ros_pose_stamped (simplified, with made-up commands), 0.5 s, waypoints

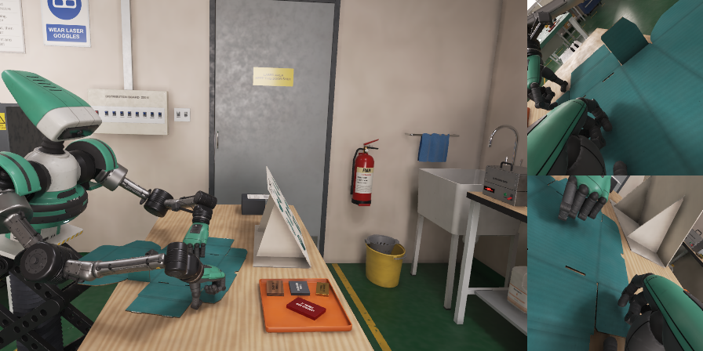R 657 -174 1, 6 17 -98, 29 94 18, 27, tips 16 18 106, 16 76 108, 6 44 74, -10 40 66, -22 39 60. L 534 32 -1, 1 -3 -100, -1 100 -3, 27, tips 16 -18 106, 16 -76 107, 6 -44 75, -10 -40 66, -22 -39 59. Base. Camera 965 -1101 546, -17 97 -20, 98 18 3
right_pose: {position: {x: 0.6573, y: -0.1744, z: 0.0013}, orientation: {x: 0.148, y: 0.985, z: 0.090, w: 0.016}}
right_gripper: {position: 0.0271}
right_thumb: {thumb_x: 0.0160, thumb_y: 0.0178, thumb_z: 0.1065}
right_index: {index_x: 0.0163, index_y: 0.0761, index_z: 0.1079}
right_middle: {middle_x: 0.0062, middle_y: 0.0438, middle_z: 0.0741}
right_ring: {ring_x: -0.0101, ring_y: 0.0400, ring_z: 0.0661}
right_little: {little_x: -0.0216, little_y: 0.0390, little_z: 0.0595}
left_pose: {position: {x: 0.5336, y: 0.0316, z: -0.0007}, orientation: {x: -0.006, y: 1.000, z: -0.017, w: 0.003}}
left_gripper: {position: 0.0271}
left_thumb: {thumb_x: 0.0163, thumb_y: -0.0178, thumb_z: 0.1064}
left_index: {index_x: 0.0162, index_y: -0.0760, index_z: 0.1075}
left_middle: {middle_x: 0.0060, middle_y: -0.0438, middle_z: 0.0746}
left_ring: {ring_x: -0.0102, ring_y: -0.0404, ring_z: 0.0663}
left_little: {little_x: -0.0217, little_y: -0.0394, little_z: 0.0595}
base: {forward: 0.0000, left: 0.0000, turn_left: 0.000}

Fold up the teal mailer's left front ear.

right_pose: {position: {x: 0.6585, y: -0.1594, z: -0.0022}, orientation: {x: 0.140, y: 0.986, z: 0.090, w: 0.017}}
right_gripper: {position: 0.0278}
right_thumb: {thumb_x: 0.0167, thumb_y: 0.0181, thumb_z: 0.1061}
right_index: {index_x: 0.0163, index_y: 0.0762, index_z: 0.1080}
right_middle: {middle_x: 0.0060, middle_y: 0.0437, middle_z: 0.0743}
right_ring: {ring_x: -0.0093, ring_y: 0.0403, ring_z: 0.0659}
right_little: {little_x: -0.0211, little_y: 0.0392, little_z: 0.0602}
left_pose: {position: {x: 0.5326, y: 0.0308, z: -0.0153}, orientation: {x: -0.005, y: 1.000, z: -0.025, w: -0.006}}
left_gripper: {position: 0.0296}
left_thumb: {thumb_x: 0.0177, thumb_y: -0.0154, thumb_z: 0.1082}
left_index: {index_x: 0.0163, index_y: -0.0763, index_z: 0.1070}
left_middle: {middle_x: 0.0064, middle_y: -0.0439, middle_z: 0.0753}
left_ring: {ring_x: -0.0104, ring_y: -0.0399, ring_z: 0.0658}
left_little: {little_x: -0.0209, little_y: -0.0386, little_z: 0.0604}
base: {forward: 0.0002, left: -0.0002, turn_left: 0.000}
